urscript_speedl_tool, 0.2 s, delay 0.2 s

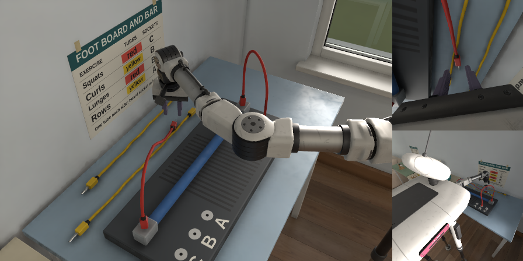R -79 769 928, 1 99 14, -100 -1 9, 36. Base. Camera 855, 0 68 73, 100 0 0

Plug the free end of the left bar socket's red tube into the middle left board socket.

speedl(in_tool([0.002, 0.009, 0.111, 0.29, -0.24, 0.07]), a=5)
rq_move(158)
set_base([0.000, 0.000, 0.00])
